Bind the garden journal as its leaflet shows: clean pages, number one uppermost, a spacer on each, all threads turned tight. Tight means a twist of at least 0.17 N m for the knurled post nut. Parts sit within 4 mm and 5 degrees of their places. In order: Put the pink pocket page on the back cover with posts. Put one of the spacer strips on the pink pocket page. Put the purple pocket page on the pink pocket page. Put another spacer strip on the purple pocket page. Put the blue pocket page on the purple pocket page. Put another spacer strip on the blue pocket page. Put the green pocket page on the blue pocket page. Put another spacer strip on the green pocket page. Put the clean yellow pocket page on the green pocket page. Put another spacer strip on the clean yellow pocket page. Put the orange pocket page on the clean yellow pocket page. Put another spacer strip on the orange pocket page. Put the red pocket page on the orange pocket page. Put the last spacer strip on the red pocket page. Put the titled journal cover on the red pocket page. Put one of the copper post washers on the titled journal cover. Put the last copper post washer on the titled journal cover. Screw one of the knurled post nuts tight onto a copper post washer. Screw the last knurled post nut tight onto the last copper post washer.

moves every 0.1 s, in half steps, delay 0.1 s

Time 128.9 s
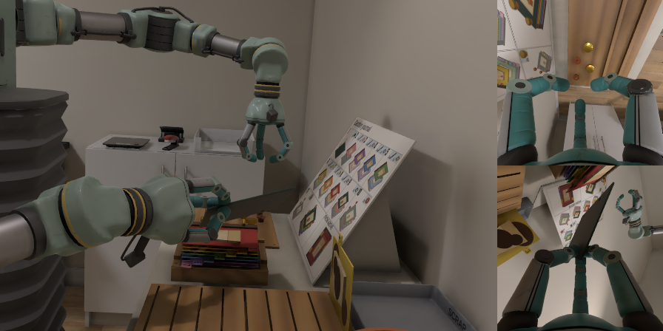C510 R493555442567510573468414540000t500491646i506504645m495504645e409550343 L512557558500600499421499439034t500526632i522487633m478488633e445485577

R466526569527532523500
R462528577527532523500
R460532581524530521500
R462530579522528519500
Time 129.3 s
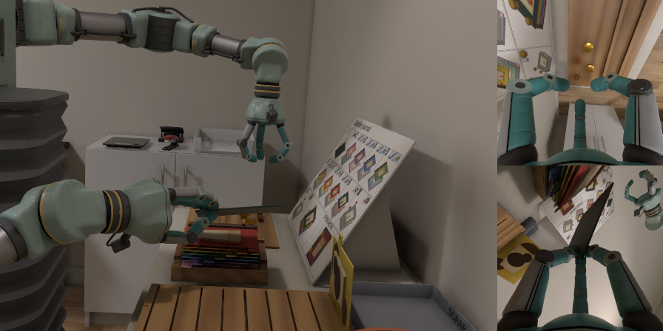C510 R488560453579509561488405530000t500491646i506504645m495504645e394571367 L512557558500600499421499439034t500526632i522487633m478488633e445485577

R469524565518522516500
R477516545512518512500
R487508524508510508500
R492504512
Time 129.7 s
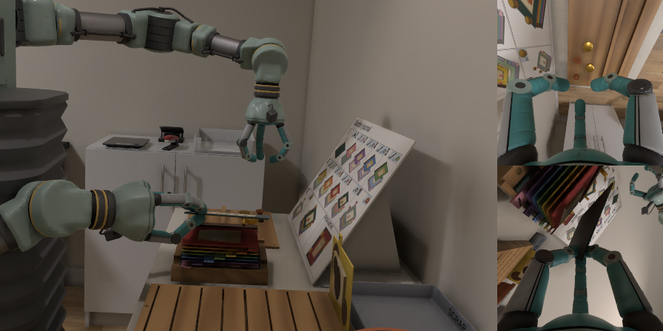C510 R483564464585511551500402521000t500491646i506504645m495504645e379579394 L512557558500600499421499439034t500526632i522487633m478488633e445485577

R496500504502502502500
hold
hold
hold
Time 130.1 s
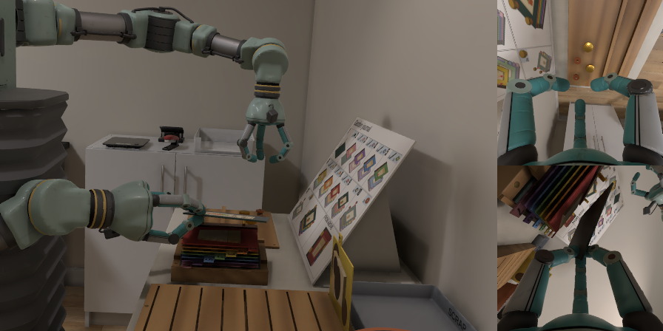C510 R483565465586512550502402520000t500491646i506504645m495504645e376579398 L512557558500600499421499439034t500526632i522487633m478488633e445485577

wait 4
R500498494 L498496496
L498496494
R500498494
hold
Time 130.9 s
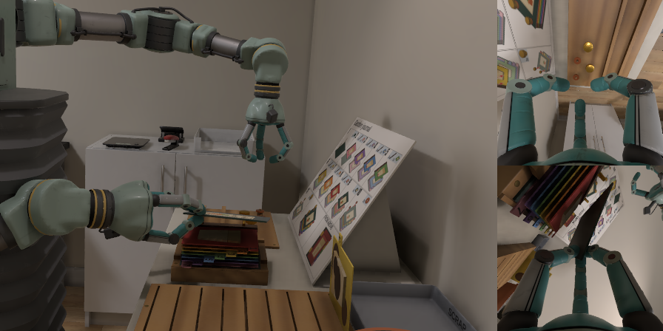C510 R483565465586512550502402520000t500491646i506504645m495504645e376579398 L512557558500600499421499439034t500526632i522487633m478488633e445485577

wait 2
Lt500502502i502499502m498499502
Lt500512509i511494509m489493509
Lt500532515i528484515m471483515
Lt500545513i537479513m463478513
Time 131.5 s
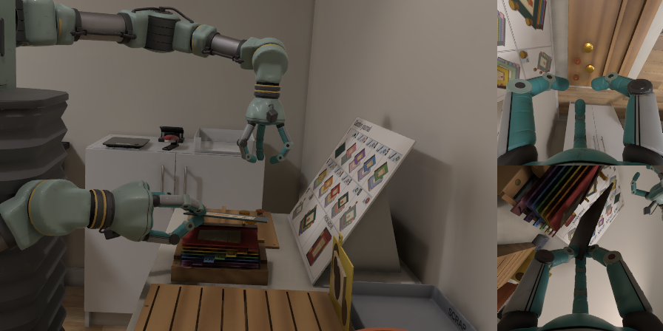C510 R483565465586512550502402520000t500491646i506504645m495504645e377579398 L512557557500600499421499439041t500529636i525485636m476486636e445485576

Lt500540505i534481505m466481505
Lt500525498i521488499m479488499
Lt500512497i513493497m487493497
Ri475484478m524484478 Lt500505499
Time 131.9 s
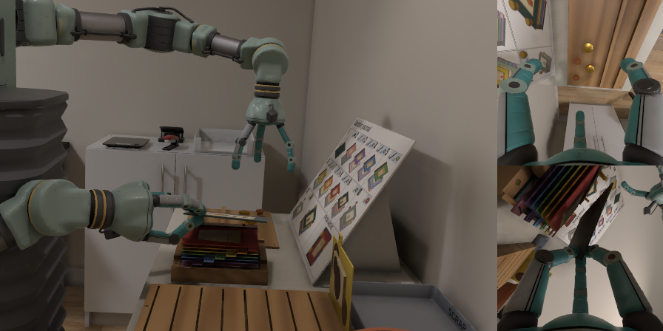C510 R483565465586512550502402520000t500491646i506504645m495504645e377579398 L512557557500600499421499439134t500577648i564463648m436463648e445485576

Ri476484478m523484478 Lm496498499
Lt500495501i496502500m504502500
R496500502502494498500 L498502498t500485500i489506500m511506500
R494502508502488498500i475485479m524485479 L498506498t500488500i489506500
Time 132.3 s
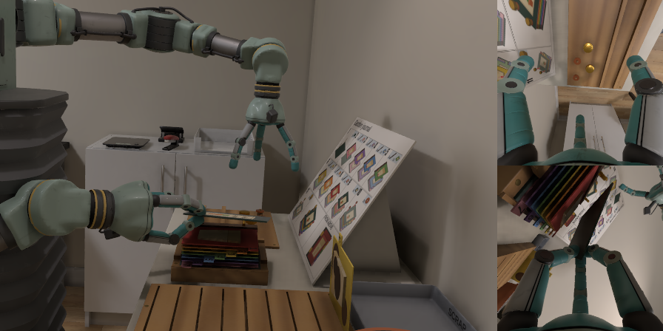C510 R483565465586512550502402520000t500491646i506504645m495504645e377579398 L512557557500600499421499439142t500581647i570460647m430460647e445485576

R494504512502484498500 L500512498t500491499i490505500m510506500
R494504512502484498500 L500512496t500495500i490506500m510506500
R494506510502484498500m525485479 L500512496t500495500i490506500m510506500
R494508508502488498500 L498512498t500495500i490506500m510506500
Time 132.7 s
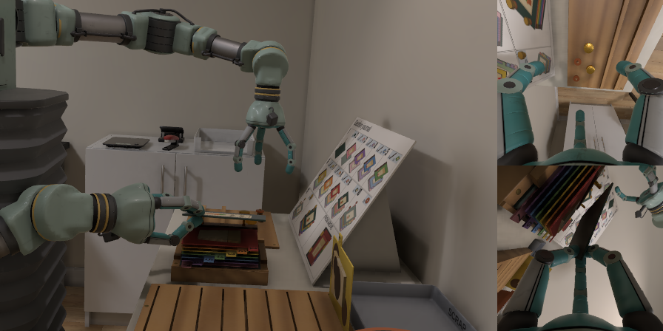C510 R482565467582511557500402519000t500491646i506504645m495504645e380579392 L512559557500600499421499439114t500566647i556468647m444468647e446486576

R496512504502492500500 L498512498t500493500i490506500m510506500
R496512502500496500500 L498512498t500492500i490506500m510506500
R498510500 L500512498t500492500i490506500m510506500
R498508500496500500500 L500512498t500492500i490506500m510506500
